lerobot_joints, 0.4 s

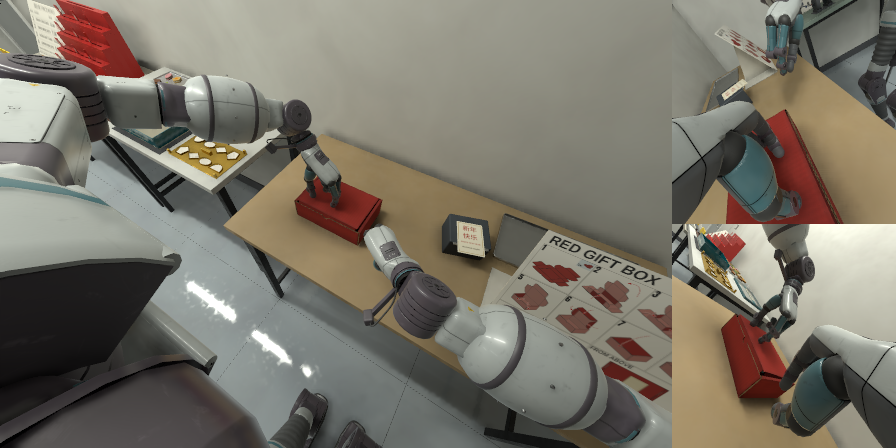R joints 58 36 -86 131 -9 -59 50, 472 119 138, 45 18 -88, 53 73 42, 10, tips 22 36 152, 24 78 154, 9 54 92. L joints 88 68 -98 95 121 -58 -77, 566 353 107, -9 0 -100, -1 100 0, 35, tips 21 -20 153, 21 -96 154, 8 -54 93. Torso joints 534. Base. Camera 133 38 721, 49 30 -82, 52 -85 0
{"right_j1.pos": 57.6, "right_j2.pos": 35.7, "right_j3.pos": -86.4, "right_j4.pos": 131.0, "right_j5.pos": -8.9, "right_j6.pos": -59.0, "right_j7.pos": 49.5, "right_grip.pos": 8, "right_thumb_x.pos": 21.6, "right_thumb_y.pos": 36.2, "right_thumb_z.pos": 152.3, "right_index_x.pos": 23.5, "right_index_y.pos": 77.9, "right_index_z.pos": 153.7, "right_middle_x.pos": 8.8, "right_middle_y.pos": 54.4, "right_middle_z.pos": 92.1, "left_j1.pos": 87.6, "left_j2.pos": 67.7, "left_j3.pos": -97.7, "left_j4.pos": 95.5, "left_j5.pos": 121.4, "left_j6.pos": -58.1, "left_j7.pos": -77.0, "left_grip.pos": 29, "left_thumb_x.pos": 21.2, "left_thumb_y.pos": -20.0, "left_thumb_z.pos": 152.9, "left_index_x.pos": 21.1, "left_index_y.pos": -96.3, "left_index_z.pos": 154.5, "left_middle_x.pos": 8.2, "left_middle_y.pos": -54.4, "left_middle_z.pos": 92.8, "t1.pos": 534.3, "forward.pos": 0.0, "left.pos": 0.0, "turn_left.pos": 0.0}

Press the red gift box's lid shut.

{"right_j1.pos": 46.4, "right_j2.pos": 42.7, "right_j3.pos": -80.9, "right_j4.pos": 133.4, "right_j5.pos": -31.4, "right_j6.pos": -60.8, "right_j7.pos": 63.5, "right_grip.pos": 12, "right_thumb_x.pos": 21.7, "right_thumb_y.pos": 33.8, "right_thumb_z.pos": 153.2, "right_index_x.pos": 22.8, "right_index_y.pos": 82.1, "right_index_z.pos": 155.1, "right_middle_x.pos": 8.7, "right_middle_y.pos": 54.4, "right_middle_z.pos": 93.7, "left_j1.pos": 87.4, "left_j2.pos": 67.8, "left_j3.pos": -97.8, "left_j4.pos": 95.7, "left_j5.pos": 121.0, "left_j6.pos": -57.2, "left_j7.pos": -77.3, "left_grip.pos": 29, "left_thumb_x.pos": 21.3, "left_thumb_y.pos": -19.8, "left_thumb_z.pos": 152.9, "left_index_x.pos": 21.1, "left_index_y.pos": -95.9, "left_index_z.pos": 154.9, "left_middle_x.pos": 8.2, "left_middle_y.pos": -54.5, "left_middle_z.pos": 93.0, "t1.pos": 533.6, "forward.pos": 0.1, "left.pos": 0.0, "turn_left.pos": 0.0}
